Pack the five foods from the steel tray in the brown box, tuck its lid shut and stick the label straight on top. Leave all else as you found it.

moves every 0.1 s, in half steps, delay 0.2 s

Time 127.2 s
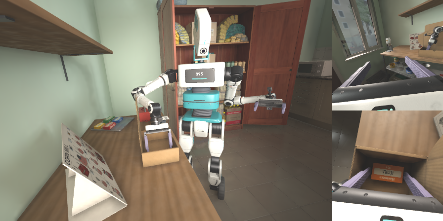C518 R483627432506595468402500481121e445554520 L649579460441507419419503559128e634587565

R499416508
R496410514502502501500
R497412529504508500500
R496420550507518499500
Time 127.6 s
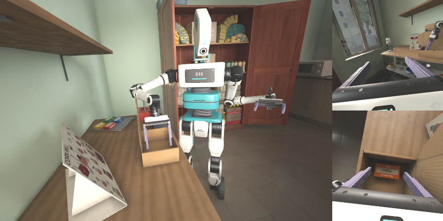C518 R483613434506595468402500482121e442549520 L649579460441507419419503559128e634588565

R494430578510528498500
R491442600514538497500
R490456617516544498500
R487468625515548500500
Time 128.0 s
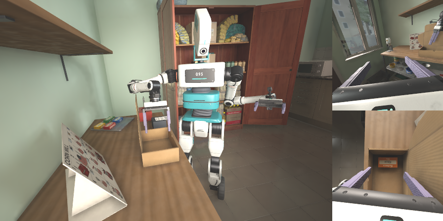C518 R482596447502596472400502498121e438541525 L649579460441507419419503559128e634588565

R476478629515548500500
R466484629515548500500
R452492625515544500500
R441498620513542499500
